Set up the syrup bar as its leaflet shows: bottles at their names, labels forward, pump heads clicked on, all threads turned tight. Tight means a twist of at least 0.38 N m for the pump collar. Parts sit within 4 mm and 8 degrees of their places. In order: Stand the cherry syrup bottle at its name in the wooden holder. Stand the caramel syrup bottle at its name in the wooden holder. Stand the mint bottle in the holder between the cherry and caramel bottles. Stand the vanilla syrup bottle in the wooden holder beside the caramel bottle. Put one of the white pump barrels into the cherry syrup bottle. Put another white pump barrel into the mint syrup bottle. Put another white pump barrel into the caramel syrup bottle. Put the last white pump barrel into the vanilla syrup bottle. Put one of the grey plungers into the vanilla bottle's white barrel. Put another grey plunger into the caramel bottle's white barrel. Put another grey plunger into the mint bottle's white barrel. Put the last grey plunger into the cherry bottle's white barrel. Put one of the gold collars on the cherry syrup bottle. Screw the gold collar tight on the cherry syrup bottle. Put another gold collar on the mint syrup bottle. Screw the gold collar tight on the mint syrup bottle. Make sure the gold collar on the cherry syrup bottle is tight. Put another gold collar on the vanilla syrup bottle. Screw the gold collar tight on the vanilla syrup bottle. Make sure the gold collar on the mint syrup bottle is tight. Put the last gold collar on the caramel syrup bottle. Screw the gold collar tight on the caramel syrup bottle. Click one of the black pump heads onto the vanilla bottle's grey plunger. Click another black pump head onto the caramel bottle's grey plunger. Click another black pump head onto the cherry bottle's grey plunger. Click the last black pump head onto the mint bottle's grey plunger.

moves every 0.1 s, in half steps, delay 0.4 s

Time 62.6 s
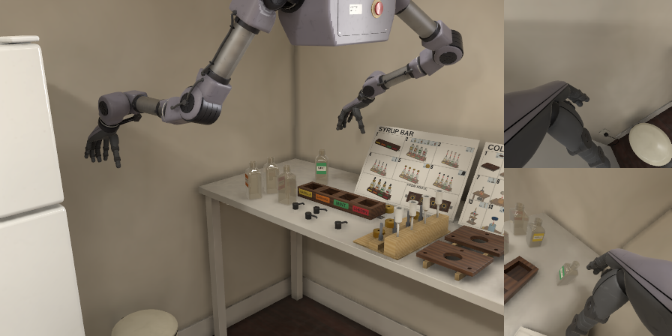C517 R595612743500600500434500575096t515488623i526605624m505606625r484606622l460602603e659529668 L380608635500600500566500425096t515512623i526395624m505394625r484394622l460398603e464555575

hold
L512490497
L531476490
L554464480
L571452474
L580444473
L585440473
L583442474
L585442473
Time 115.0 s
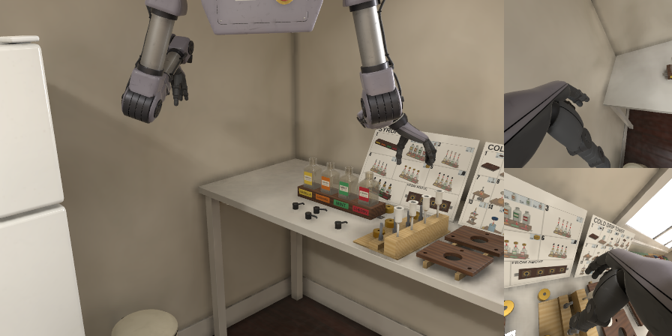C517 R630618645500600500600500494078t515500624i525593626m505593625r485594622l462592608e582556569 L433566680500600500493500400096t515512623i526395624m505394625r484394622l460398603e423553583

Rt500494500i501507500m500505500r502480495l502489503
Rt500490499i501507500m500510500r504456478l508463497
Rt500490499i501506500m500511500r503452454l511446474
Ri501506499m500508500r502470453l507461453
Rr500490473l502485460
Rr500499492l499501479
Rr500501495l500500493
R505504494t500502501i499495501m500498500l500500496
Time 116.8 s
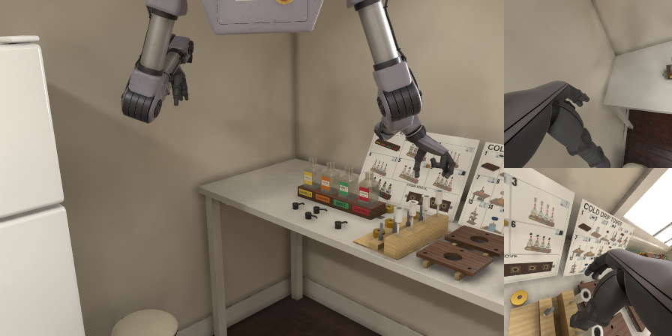C517 R642627631500600500600500493070t515503625i524587626m505590625r489540566l473538560e592552558 L433566680500600500493500400096t515512623i526395624m505394625r484394622l460398603e423553583

Rt500509499i500495499m500495499r500500499l500500499
Rt500500499i500499500m500499500r500499500l500499500
Rt500501500i500501500m500501500r500500501l500499500
Rr500500501
R499498501i500501500m500501500l500501500
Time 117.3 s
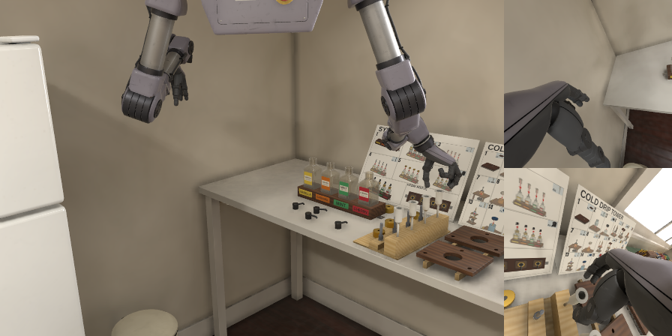C517 R645632627500600500600500493055t515511625i524581626m505581625r489540566l473538560e593552558 L433566680500600500493500400096t515512623i526395624m505394625r484394622l460398603e423553583

hold
hold
hold
R499518499t500503500i500498500m500498500
R499534499t500505500i500495500m500495500
R497538500t500505500
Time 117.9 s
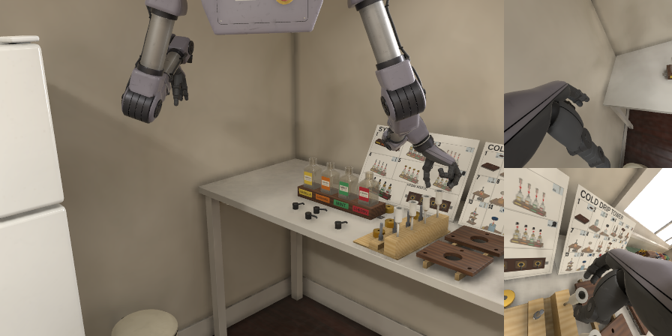C517 R645632627500600500600500493052t515514625i524580625m505580625r489540566l473538559e593552558 L433566680500600500493500400096t515512623i526395624m505394625r484394622l460398603e423553583

R499528501t500505500i500495500m500495500
R500516500t500504500i500495500m500495500
Rt500504500i500495500m500495500
Rt500504500i500495500m500495500
Rt500505500i500495500m500495500
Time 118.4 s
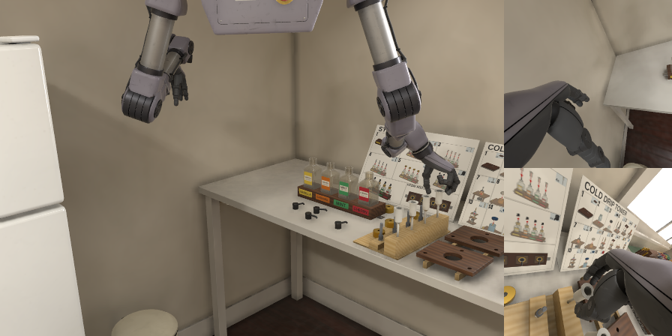C517 R645639627500600500600500493042t515519625i523575625m505575625r489540566l473538560e591553562 L433566680500600500493500400096t515512623i526395624m505394625r484394622l460398603e423553583

Rt500505500i500495500m500495500
Rt500505500i500495500m500495500
Rt500505500i500495500m500495500
Rt500505500i500495500m500495500
Rt500505500i500495500m500495500
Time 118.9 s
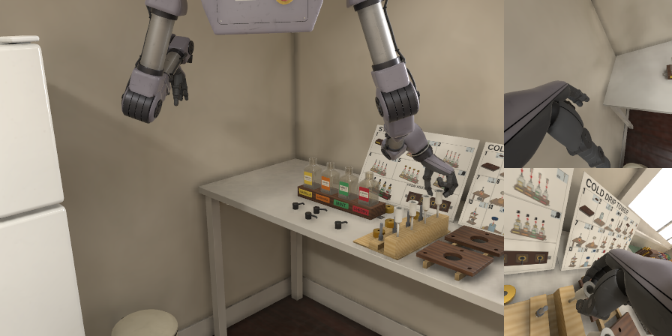C517 R645640627500600500600500493027t515525625i522567625m505567625r489540566l473538560e591553562 L433566680500600500493500400096t515512623i526395624m505394625r484394622l460398603e423553583

Rt500505500i500495500m500495500
Rt500502500i500498500m500499500
Rt501510497i500496499m500496498r500500499l500500499
Rt502518494i499493497m500493496r500500497l500500497
Rt502523491i499489496m500489495
Rt502521492r500500497l500500498
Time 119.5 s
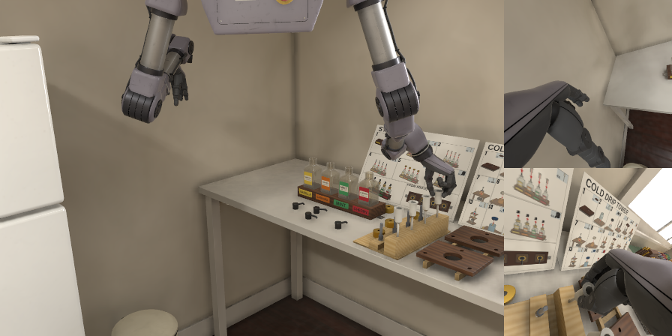C517 R645640627500600500600500493016t515530625i522561626m505561626r489540566l473538560e591553562 L433566680500600500493500400096t515512623i526395624m505394625r484394622l460398603e423553583

Ri499488496m500488495r500500497l500500498
Rr500500497l500500498
Rr500500497l500500498
R500496500
R500478500r500501497l500501498
